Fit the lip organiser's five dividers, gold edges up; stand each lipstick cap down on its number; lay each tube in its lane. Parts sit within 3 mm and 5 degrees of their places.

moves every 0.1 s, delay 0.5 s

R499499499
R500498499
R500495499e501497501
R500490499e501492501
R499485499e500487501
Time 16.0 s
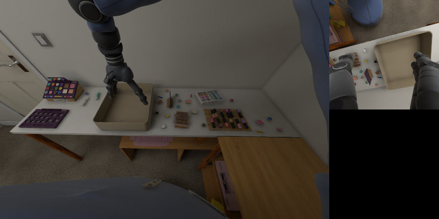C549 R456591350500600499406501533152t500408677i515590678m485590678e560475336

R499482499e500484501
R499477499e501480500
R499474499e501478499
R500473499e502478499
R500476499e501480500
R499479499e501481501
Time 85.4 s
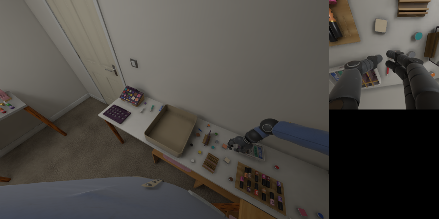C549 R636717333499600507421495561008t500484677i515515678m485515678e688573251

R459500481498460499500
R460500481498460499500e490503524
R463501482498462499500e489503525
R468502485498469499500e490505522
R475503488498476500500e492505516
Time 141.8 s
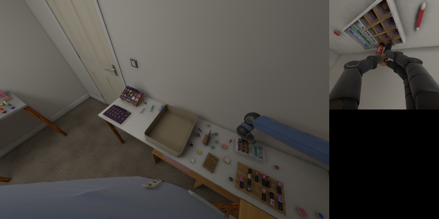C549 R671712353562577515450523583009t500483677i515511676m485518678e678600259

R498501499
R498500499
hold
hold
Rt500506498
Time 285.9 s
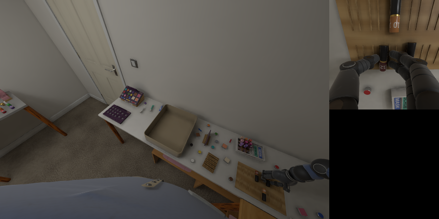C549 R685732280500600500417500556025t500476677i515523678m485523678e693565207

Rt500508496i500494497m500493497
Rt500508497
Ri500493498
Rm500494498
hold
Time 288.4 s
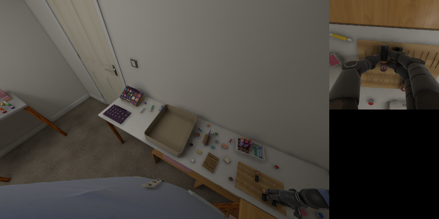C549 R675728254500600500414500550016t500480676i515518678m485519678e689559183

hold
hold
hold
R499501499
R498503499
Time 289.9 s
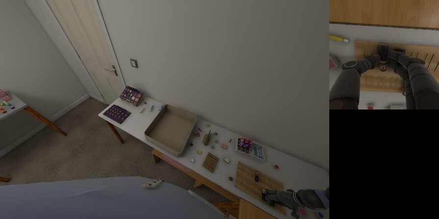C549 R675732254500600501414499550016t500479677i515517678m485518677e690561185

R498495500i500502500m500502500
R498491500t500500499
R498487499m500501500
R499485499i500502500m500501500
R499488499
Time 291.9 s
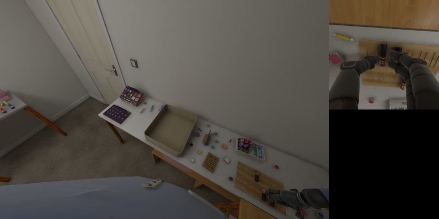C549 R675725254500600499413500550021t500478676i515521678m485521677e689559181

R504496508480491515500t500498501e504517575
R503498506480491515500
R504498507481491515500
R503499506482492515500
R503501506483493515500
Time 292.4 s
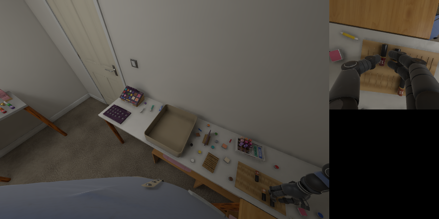C549 R677722256485596476408496540018t500479676i515520678m485520678e692562196

R502503504486495512500e482528572
R501503504490496509500e482519562
R500503502494498504500e486511543
R499504501497499502500
R499503498e493503517
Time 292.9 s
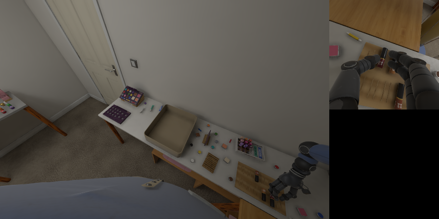C549 R679721258467576444406481529020t500478677i515521678m485521679e691572231

Re495500513
hold
hold
hold
hold
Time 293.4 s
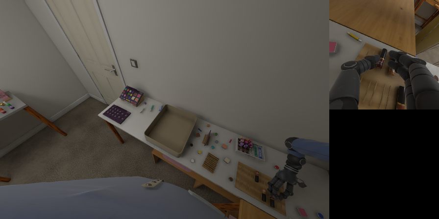C549 R679724258461564434408473529020t500478677i515521678m485521679e686579255

hold
hold
hold
hold
hold
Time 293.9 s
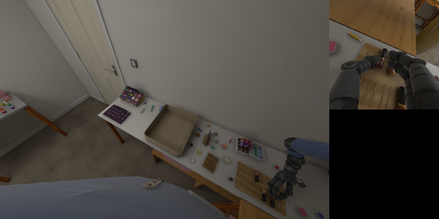C549 R679724259461564434408474528020t500478677i515521678m485521679e685578257

hold
hold
hold
hold
hold
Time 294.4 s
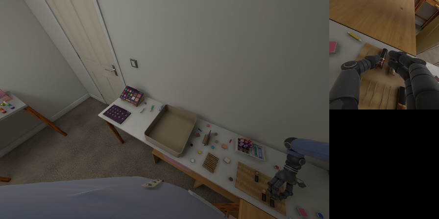C549 R679724259461564434408474528020t500478677i515521678m485521679e685578257

hold
hold
hold
R500501500500501500500
R502504501
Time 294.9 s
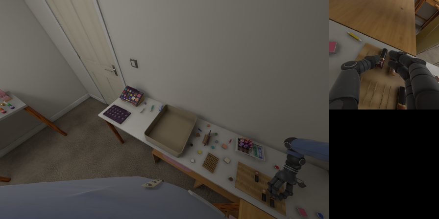C549 R679724259461564434408474528020t500478677i515521678m485521679e685578257

R502509501500502500500
R501513501
R500514499
R499511500501500499500
R498507499
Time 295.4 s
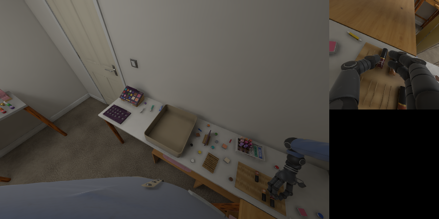C549 R680725259461564434408473529020t500478677i515521678m485521679e685579257

R498502499
R499500499
hold
Rm500500499
hold
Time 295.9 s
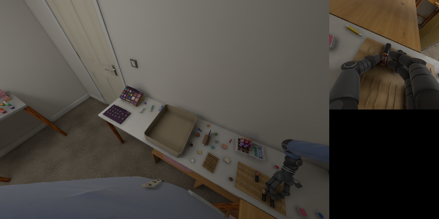C549 R681731259460564435408474530020t500478677i515521678m485521679e682584260

Rm500499499
hold
Rt500500501i500498500m500499500
Rt500504501i500494500m500496501
Rt500504500m500496500
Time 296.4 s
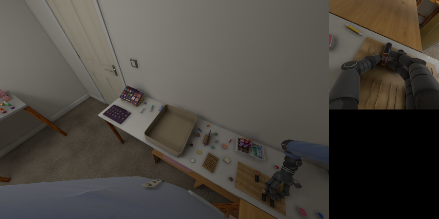C549 R681732259460565435408474530019t500479676i515521678m485521678e683585261

R498500500t500501500i500499500m500499500
Rt500505497i500497498m500496498
Rt500512494i500492496m500490496
Rt500518492i500487494m500485494
Rt500515493
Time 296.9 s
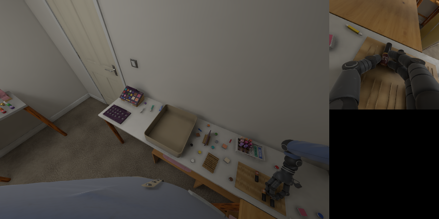C549 R681732259460565435408474530015t500481677i515518678m485520678e682585261

Rt500513494i500492497m500483493
R498498500t500512495
R498497500m500482493
R498493499m500482494
R498488499t500506498i500504502m500486496
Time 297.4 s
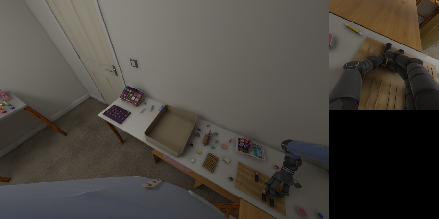C549 R681732259460565435409473530005t500487674i515508674m485520678e682585261

R498483499t500501500i500507503m500489497
R498480499
R498479504502500497500t500503499m500490497
R496479512505501494500t500506498i500500501
R494479520509501489500e512471475
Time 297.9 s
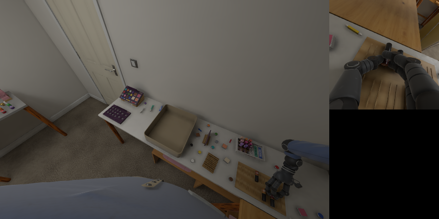C549 R681731259460565435408474530002t500487674i515503673m485520678e683584260

R492480528513501485500e513470468
R491482533516502483500e512474465
R490484534517503483500t500507498m500490497e509478463
R490485535518503483500t500509497i500498499m500488496e507483467
R490486535518503483500t500511496i500496498m500487495
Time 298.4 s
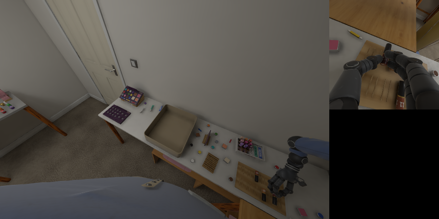C549 R680721263464570439407478530007t500484676i515510676m485519678e687575253

R490488535519503483500t500511495i500496498m500485494e504495469
R490489534519503484500t500512495i500496498m500484494e503502469
R491491533519503485500t500513495i500497499m500483494
R491492533520503485500t500512496
R490493534520503485500t500511495i500499500m500485494
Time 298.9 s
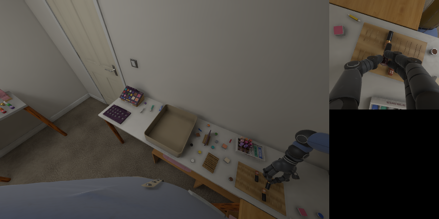C549 R677714281488592463404499529006t500485676i515508676m485519678e692561235

R490494534520503485500t500509496i500501501m500486495
R491495533521502485500t500506497i500503501m500487495
R491497532522502486500t500504498i500504502m500489496
R492498531521502487500t500504499i500504502e499509499
R492500530520502488500t500505498m500488496
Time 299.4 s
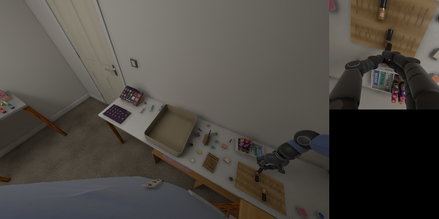C549 R674709300515599495409515537002t500487676i515503673m485520679e694560223

R492501526518501489500t500507497i500501500m500487495
R493503518514501492500t500507497m500488496
R496504511509500495500
R498506505i500499500
R499505500502499499500t500508497i500498500m500487495
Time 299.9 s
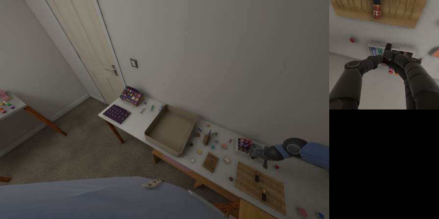C549 R671707319539588528416522549006t500485676i515507676m485519678e693564223

R499502499t500506498i500500501m500488496
Rt500503499i500503501m500491497
Rt500502500m500493498
Ri500504501
hold
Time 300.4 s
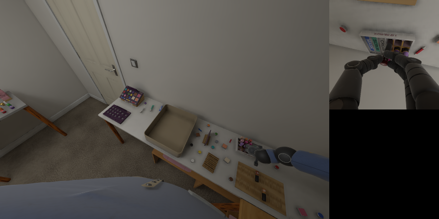C549 R669709327548578541419521554005t500485676i515507675m485519678e693569225

hold
Rm500494498
hold
hold
hold
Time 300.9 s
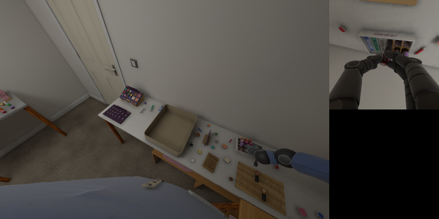C549 R669710327548577542418521554008t500484677i515510677m485518678e693570225

hold
hold
R499498500500500499500
hold
hold
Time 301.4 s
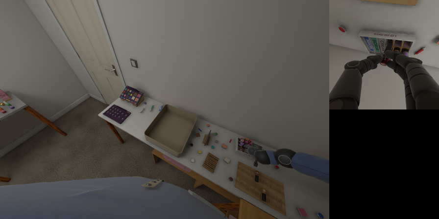C549 R669710327548577542418521554009t500484677i515511677m485518678e693570225

hold
hold
hold
hold
R498500500497500498500
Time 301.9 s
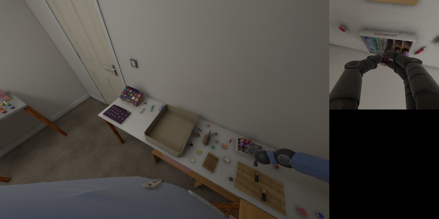C549 R669710327548577542419522554009t500484677i515511677m485518678e693570225

R499502501495500496500
R499506502496500496500
R499510501
R499515499e498506510
R499517499e498506510
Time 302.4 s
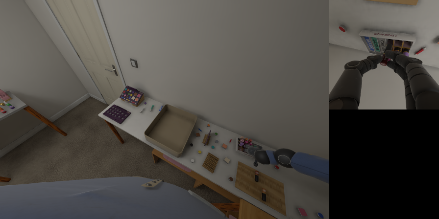C549 R669710327548577542419522554009t500484677i515511677m485518678e693570225

R498514500e498506509
R499509499e498505505
R498504500
R498502499
hold
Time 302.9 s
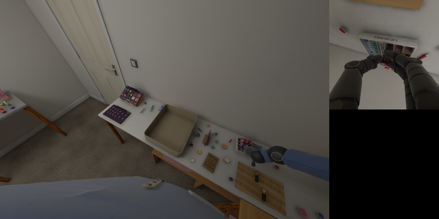C549 R669716327551577538419528552009t500484677i515511677m485518678e692573232

R499499499
hold
Rt500504498
Rt500505498
Rt500504498m500496499
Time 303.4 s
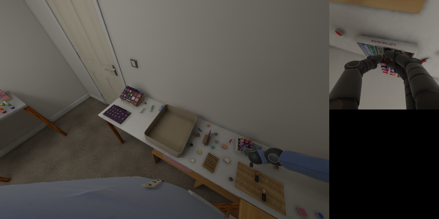C549 R669720327551577538420528552009t500484677i515511677m485518678e691575235

Rt500501500m500498500
Rt500499500i500501500m500501500
Rt500497500i500503500m500502500
Rt500496500i500504500m500503500
Rt500496500i500505500m500504500
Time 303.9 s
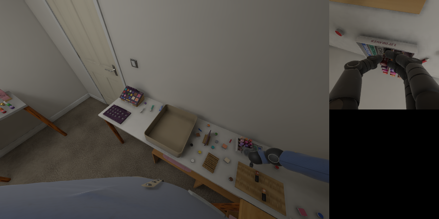C549 R669720327551577538420528552008t500484677i515511677m485518678e691575235

Rt500496500i500506501m500503500
Ri500505501m500499500
Rt500499500i500504501
Rt500500499
Rt500501499
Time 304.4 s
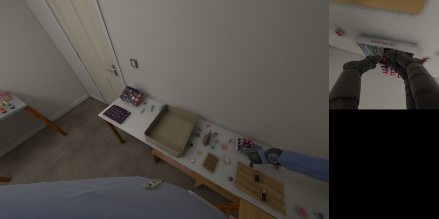C549 R669720327551577538419528552015t500480677i515514677m485521679e691575235

R499494500
R499488500
R499482499
R498480499
R499485500
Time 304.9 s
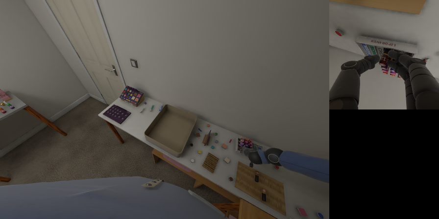C549 R669720327551577538419528552020t500478677i515520678m485521679e691575235

R499492500
hold
hold
R498498500
hold
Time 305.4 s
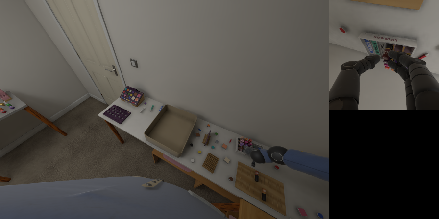C549 R669714327551577538419528552020t500478676i515520678m485521679e692573231

hold
hold
hold
hold
hold
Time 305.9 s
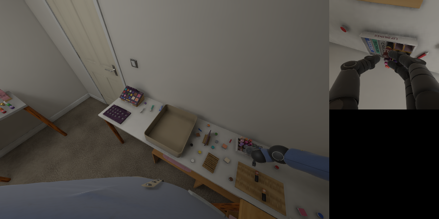C549 R669713327551577538419528552020t500478676i515520678m485521679e692573231

hold
hold
hold
hold
hold
